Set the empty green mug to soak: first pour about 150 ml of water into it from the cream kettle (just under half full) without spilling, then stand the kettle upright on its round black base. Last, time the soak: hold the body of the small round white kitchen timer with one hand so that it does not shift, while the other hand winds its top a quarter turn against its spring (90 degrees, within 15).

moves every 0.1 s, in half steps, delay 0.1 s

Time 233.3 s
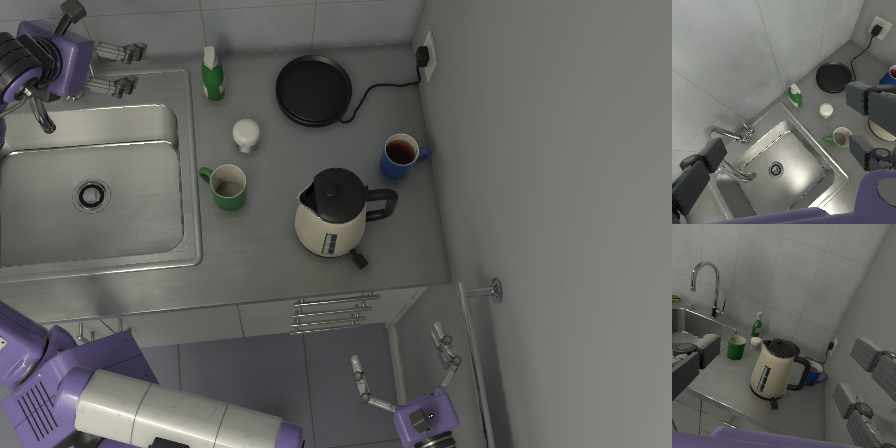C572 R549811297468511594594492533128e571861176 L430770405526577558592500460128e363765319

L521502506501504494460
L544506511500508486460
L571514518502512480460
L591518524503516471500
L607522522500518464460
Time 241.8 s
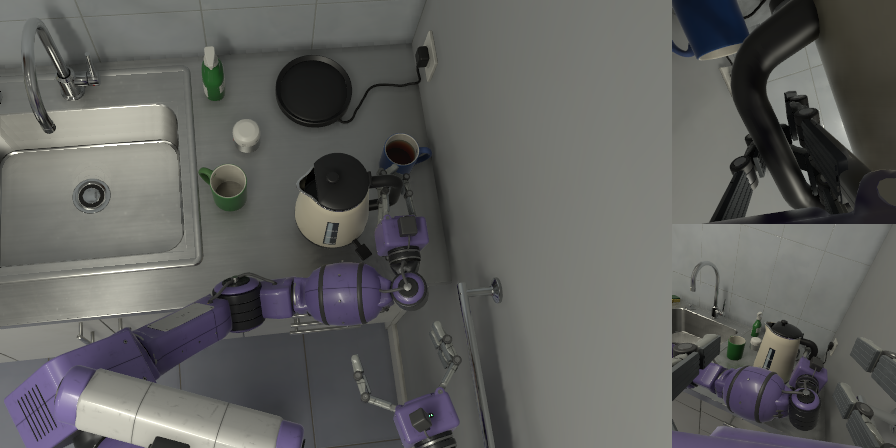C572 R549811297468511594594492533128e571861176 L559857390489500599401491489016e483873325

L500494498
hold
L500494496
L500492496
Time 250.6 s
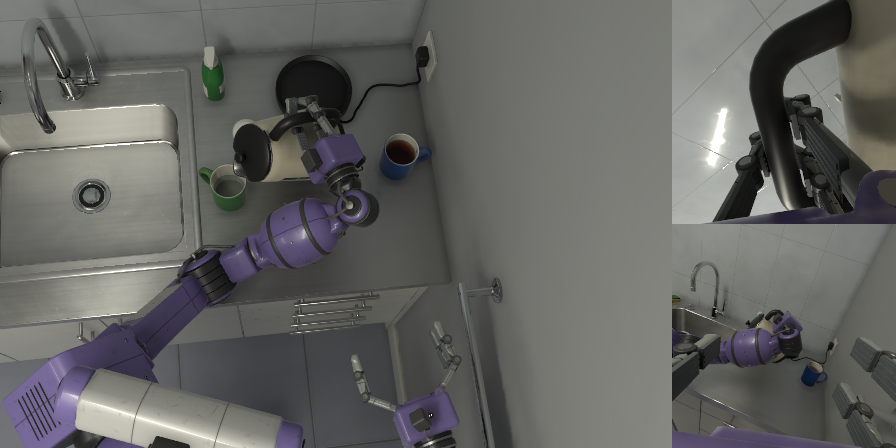C572 R549811297468511594594492533128e571861176 L514842421458501591458589480011e467875338

hold
hold
hold
L504492502495500505500
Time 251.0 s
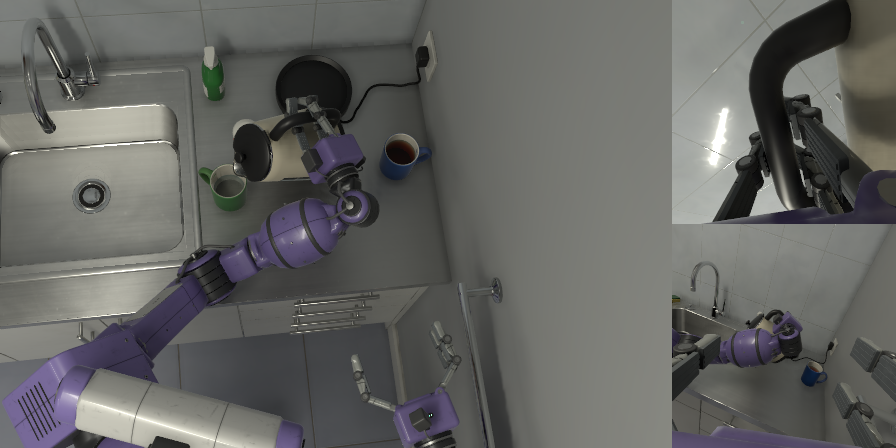C572 R549811297468511594594492533128e571861176 L514842421458501591457588480011e467875339

L508492503491500511500
L515492504490500515500
L519492506490500519500
L523490507487500524500
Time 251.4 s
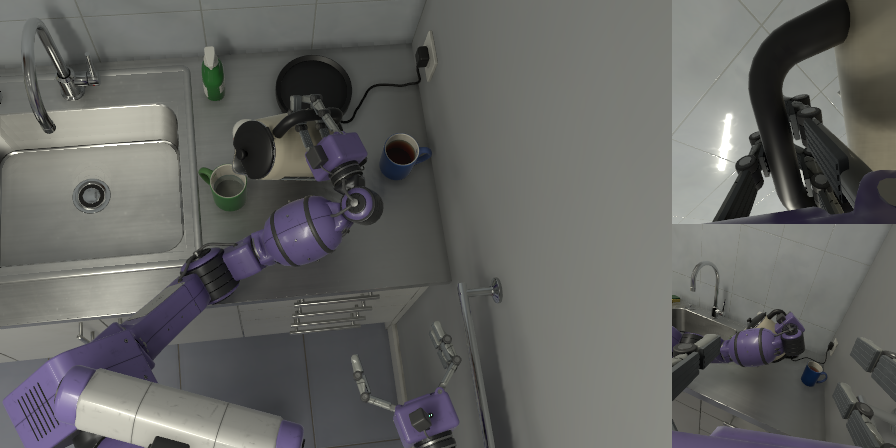C572 R549811297468511594594492533128e571861176 L517841423458501591448582475011e469872339

L523490509483500528500
L525490509483502530500
L523490509484502532500
L523492507482502534500
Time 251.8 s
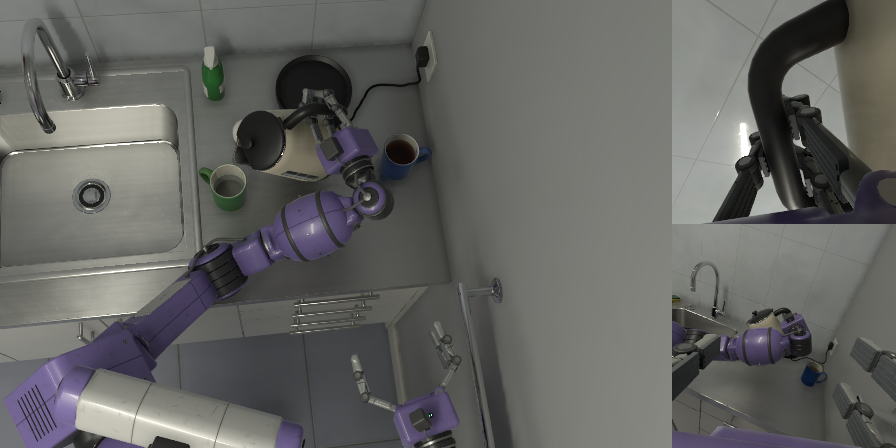C572 R549811297468511594594492533128e571861176 L522841425458501591432565468011e473867340

L521492508482500534500
L523496507482500534500
L523502509482502534500
L523506511482502534500
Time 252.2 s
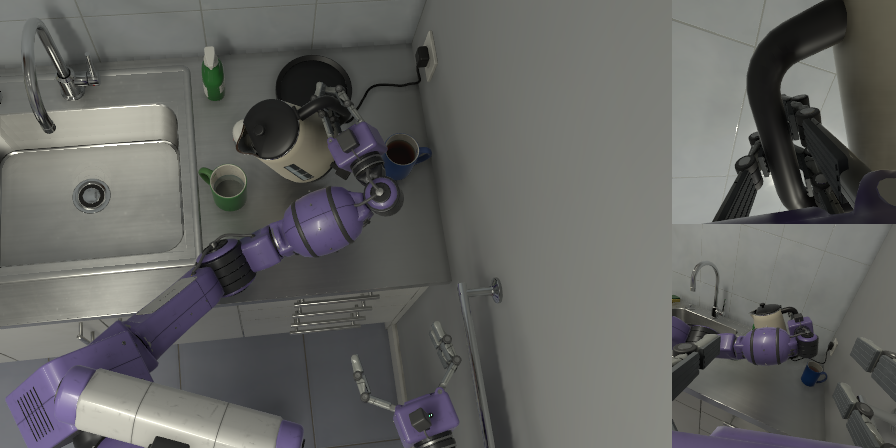C572 R549811297468511594594492533128e571861176 L527841427458500591418543462011e478862341

L524508513482504536500
L531508521482512534500
L535508528486520532500
L538504536489526527500
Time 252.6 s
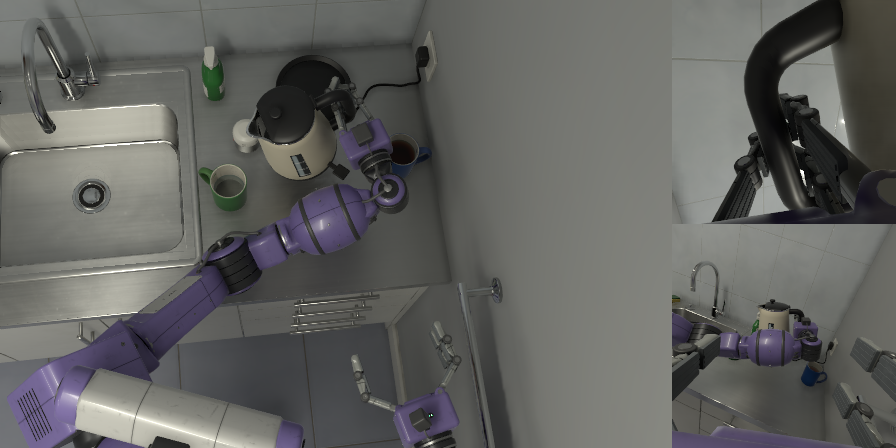C572 R549811297468511594594492533128e571861176 L534844432465500594408521466012e479859341

L541506540491530525500
L541506540493532523500
L539506540493532523500e472498521
L537506540495534523500e467498524
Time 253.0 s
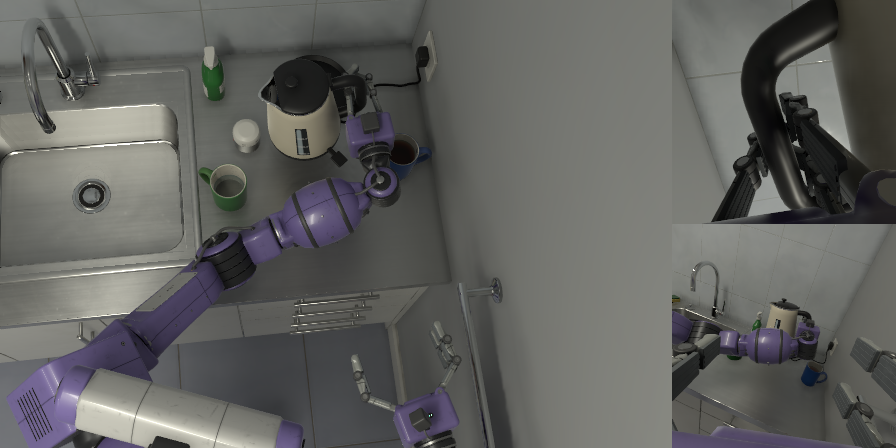C572 R549811297468511594594492533128e571861176 L543847441486499599401508487012e475859345

L535510538496536521500e464502522
L528518535496536519500e458508521
L524520531498536516500e456508523
L522520530500534514500e456506521
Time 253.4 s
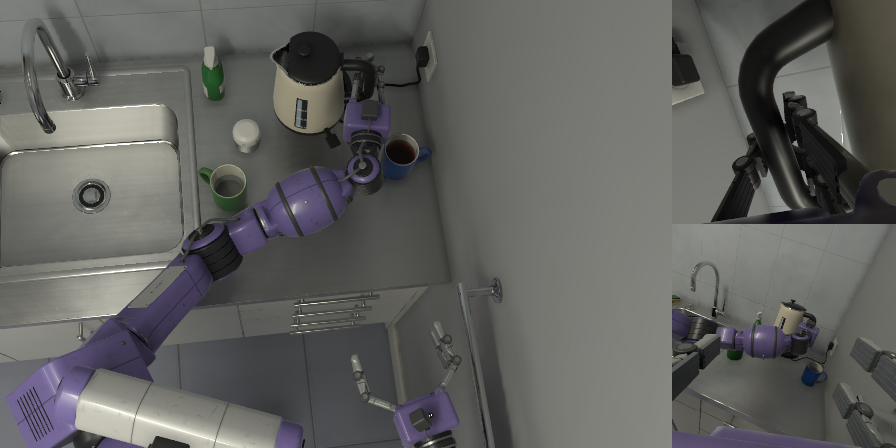C572 R549811297468511594594492533128e571861176 L550852449513500599401499513013e468861349

L517518526501532512500e460502521
L514518520501528512500e466498518
L510518517501524512500e474496515
L508518513501516512500e485496510
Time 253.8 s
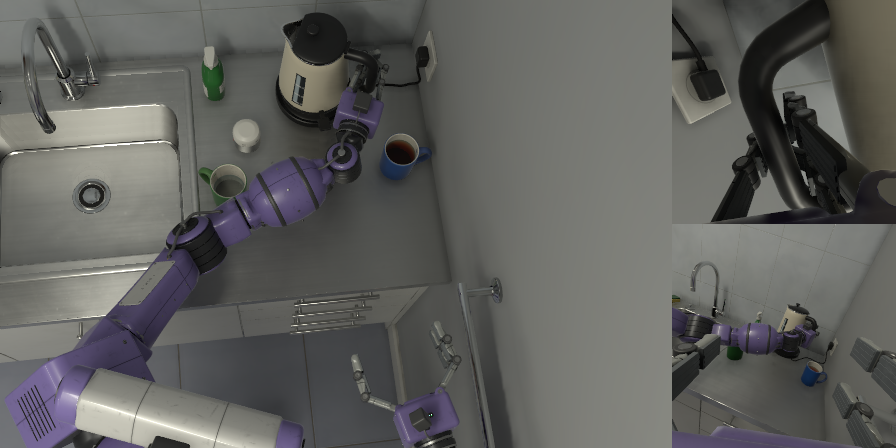C572 R549811297468511594594492533128e571861176 L553857455533500594406496533013e461862352

L505522507501510510500e493498505
L504524504503506508500e496500502
L500524502503504508500e500502500
L500522500e502502498
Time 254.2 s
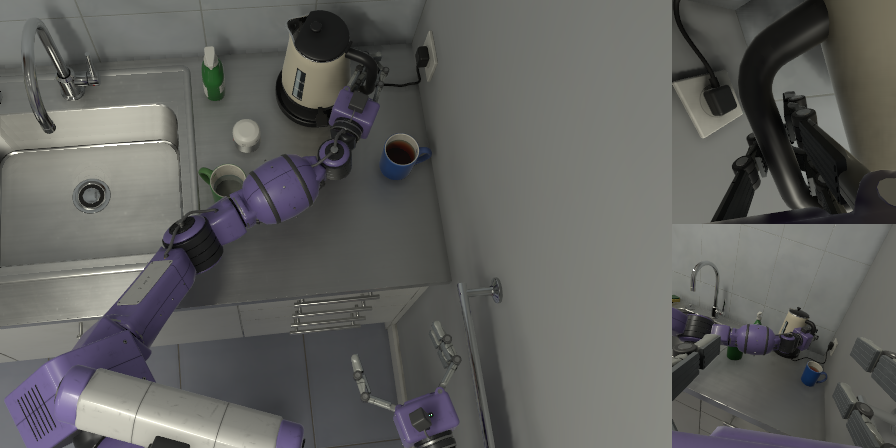C572 R549811297468511594594492533128e571861176 L554865456539500592408496539013e460863352

L500516498e504500498
L500510498501500510500e502498500
L500500498501500512500e500496502
hold
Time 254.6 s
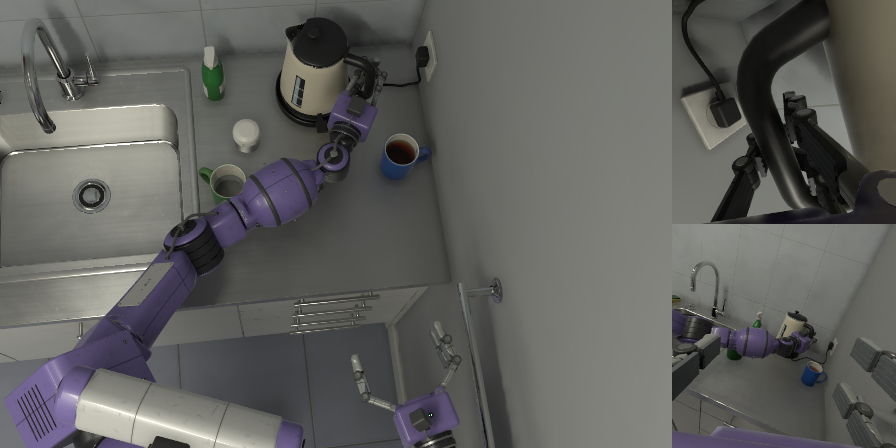C572 R549811297468511594594492533128e571861176 L554867456539500592408495538013e461863351

hold
L500494500503500512500
hold
L500494498503500512500
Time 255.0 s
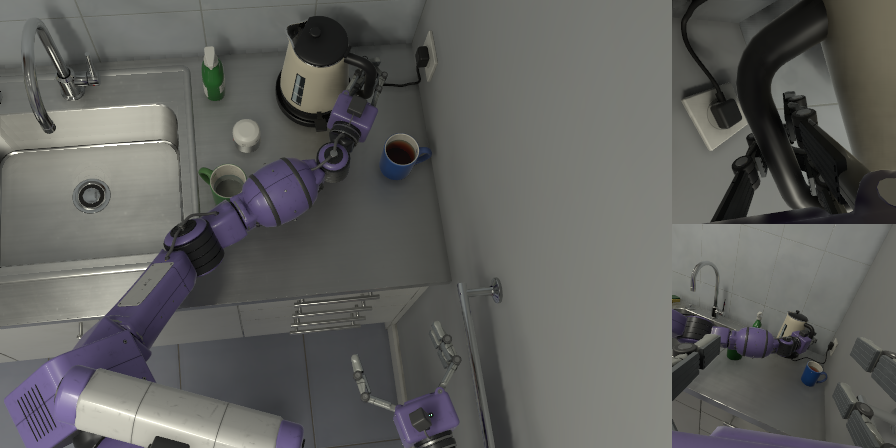C572 R549811297468511594594492533128e571861176 L554867456539500592408493538013e461863351

hold
L500498500
L502506502501498506500
L504514502500500504500
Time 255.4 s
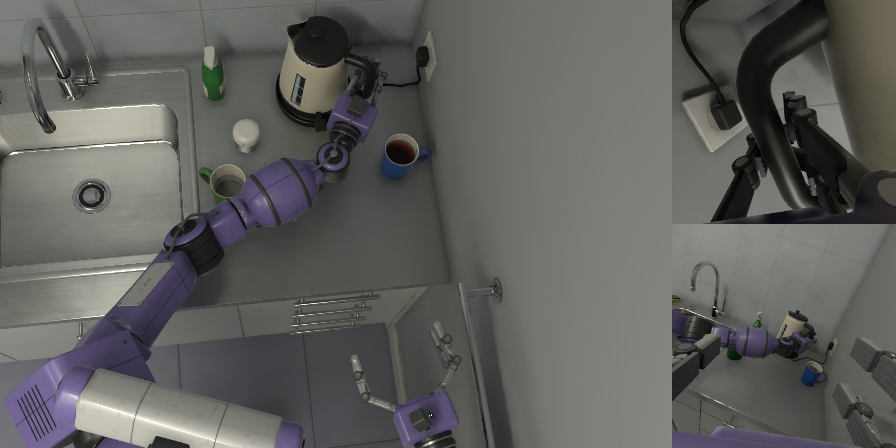C572 R549811297468511594594492533128e571861176 L554868456538500592408493538013e462863351

L504514500
L500512500
L500510500
L500508500
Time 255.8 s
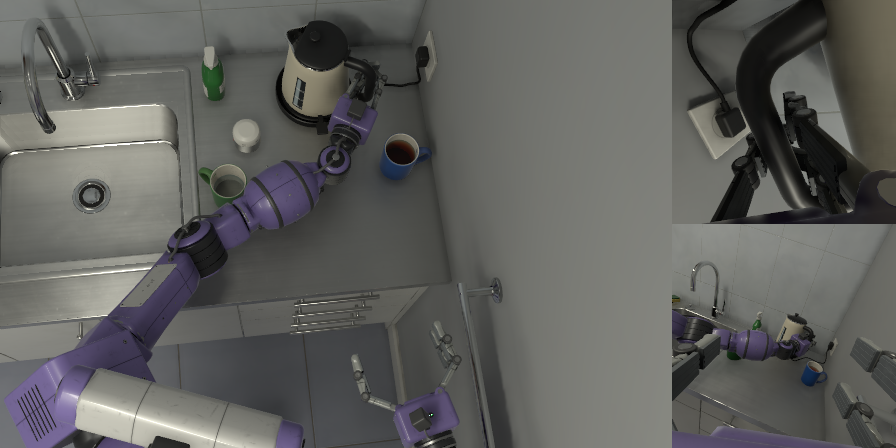C572 R549811297468511594594492533128e571861176 L554872456539500592408494539013e463864350

hold
hold
L500498498
hold
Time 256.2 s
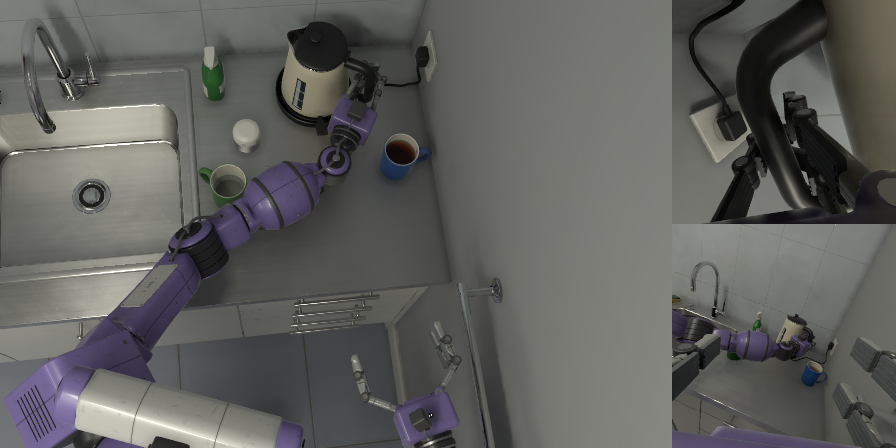C572 R549811297468511594594492533128e571861176 L555872456539500592408494539013e463863349

hold
hold
hold
hold
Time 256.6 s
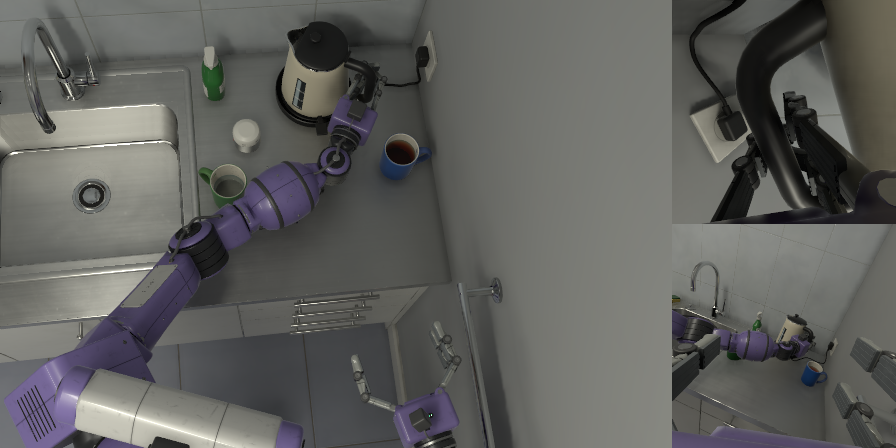C572 R549811297468511594594492533128e571861176 L555873456539500592408494539013e463863349

hold
hold
hold
hold
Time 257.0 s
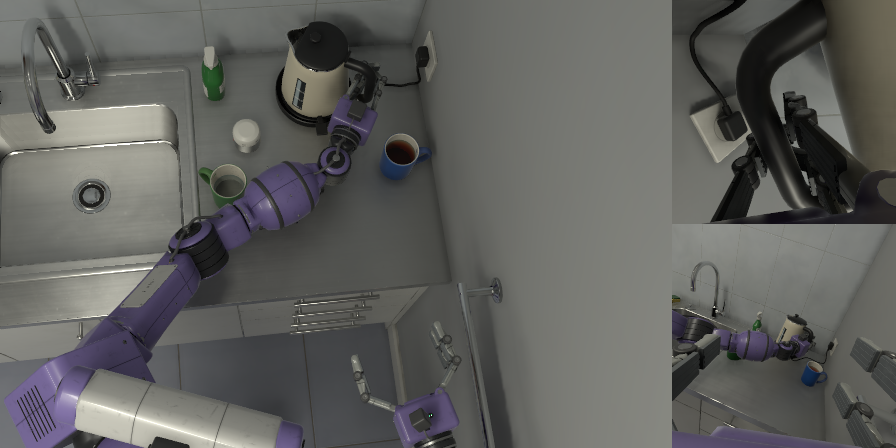C572 R549811297468511594594492533128e571861176 L555873456539500592408494539013e463863349

hold
hold
hold
hold
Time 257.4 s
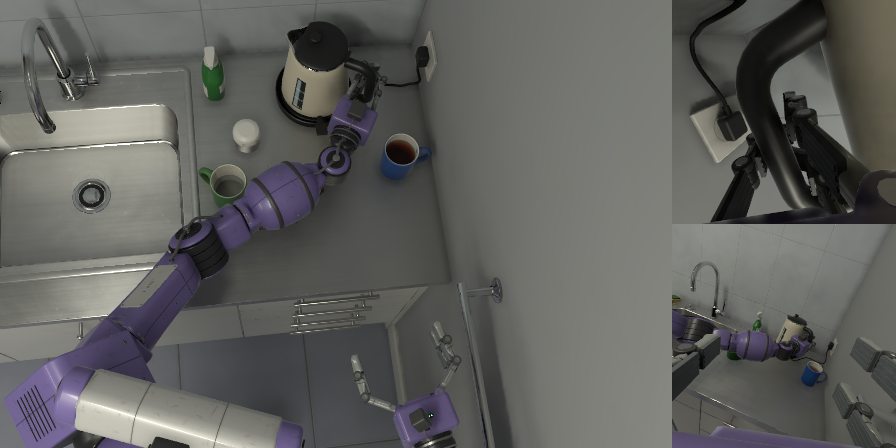C572 R549811297468511594594492533128e571861176 L555873456539500592408494539013e463863349

hold
hold
hold
hold
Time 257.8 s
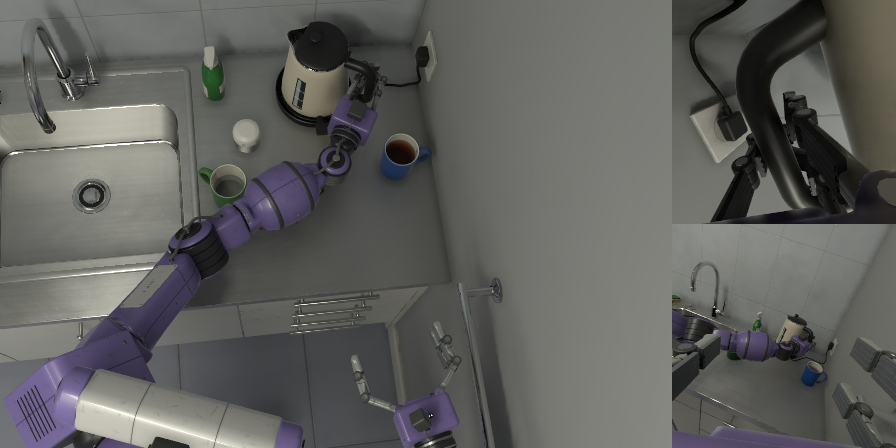C572 R549811297468511594594492533128e571861176 L555873456539500592408494539013e463863349

hold
hold
hold
hold
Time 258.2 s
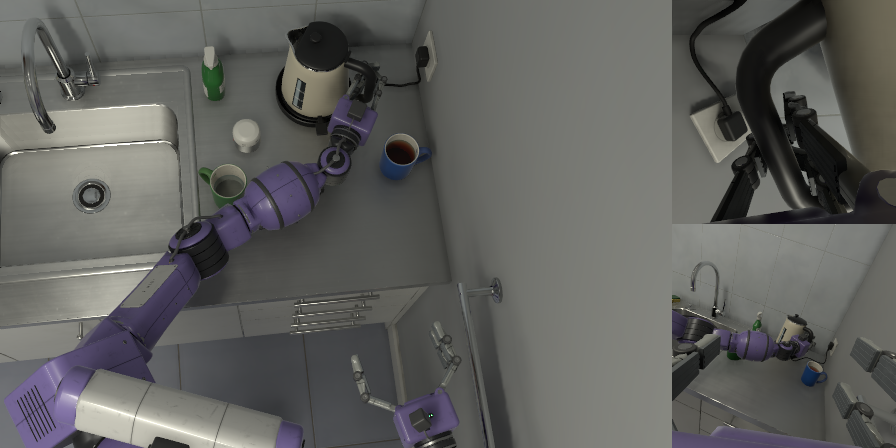C572 R549811297468511594594492533128e571861176 L555873456539500592408494538013e463863349

hold
hold
hold
hold
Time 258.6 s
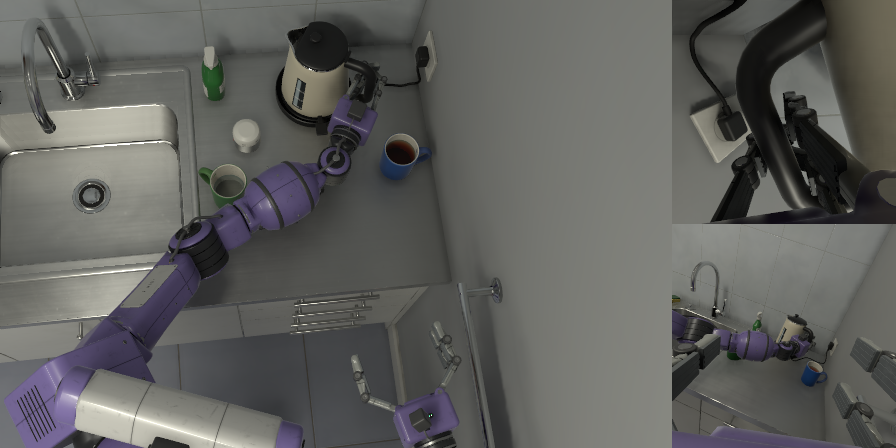C572 R549811297468511594594492533128e571861176 L555873456539500592408494539013e463863349

hold
hold
hold
hold
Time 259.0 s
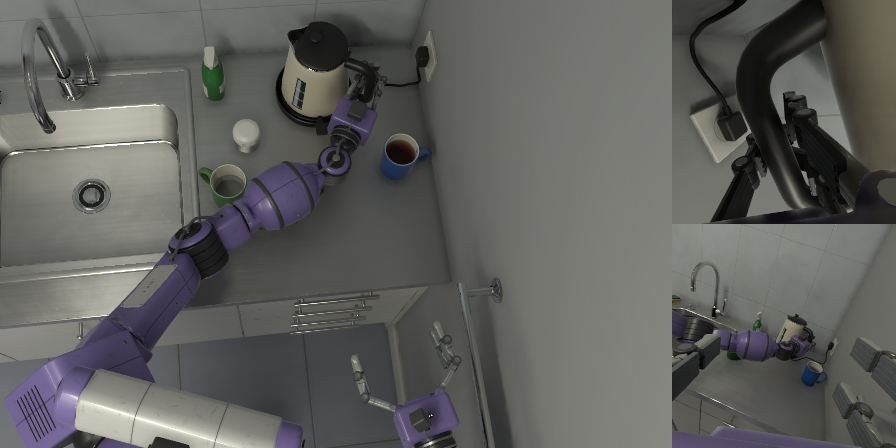C572 R549811297468511594594492533128e571861176 L555873456539500592408494538013e463863349

hold
hold
hold
hold
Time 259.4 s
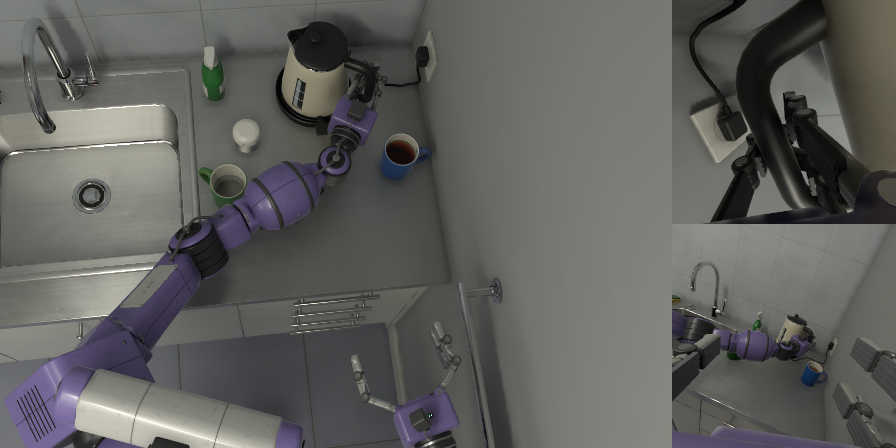C572 R549811297468511594594492533128e571861176 L555873456539500592408494538013e463863349

hold
hold
hold
hold
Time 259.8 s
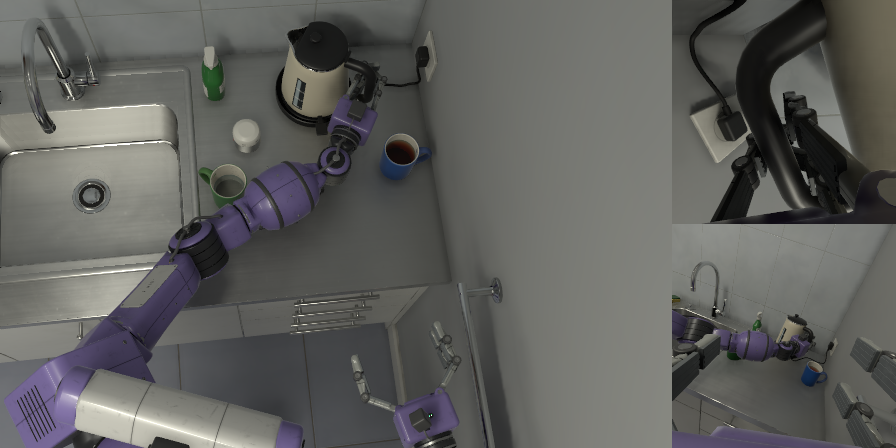C572 R549811297468511594594492533128e571861176 L555873456539500592408494539013e463863349

hold
hold
hold
hold
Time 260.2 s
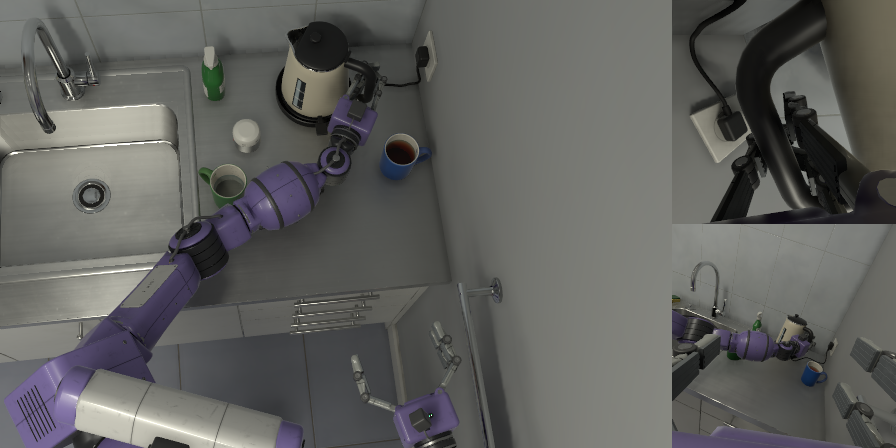C572 R549811297468511594594492533128e571861176 L555873456539500592408494538013e463863349

hold
hold
hold
hold
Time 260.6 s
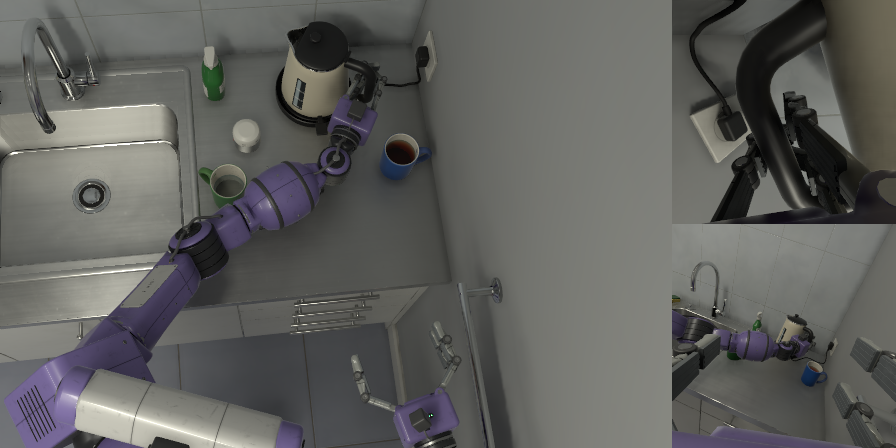C572 R549811297468511594594492533128e571861176 L555873456539500592408494538013e463863349

hold
hold
hold
hold
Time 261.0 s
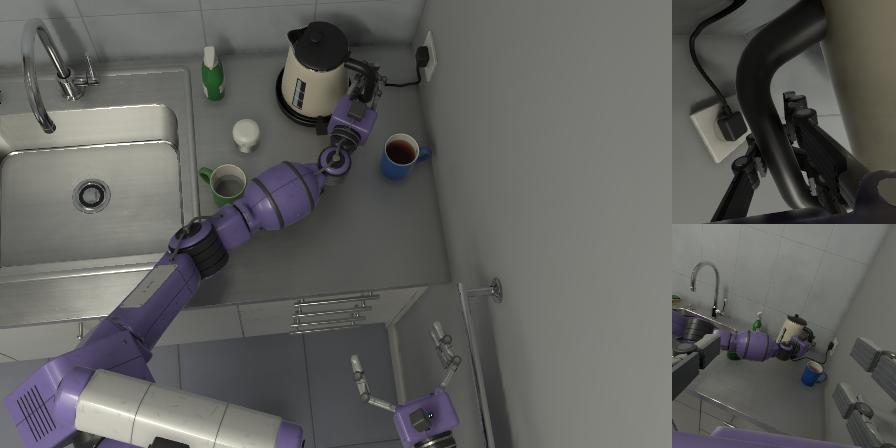C572 R549811297468511594594492533128e571861176 L555873456539500592408494539013e463863349

hold
hold
hold
hold
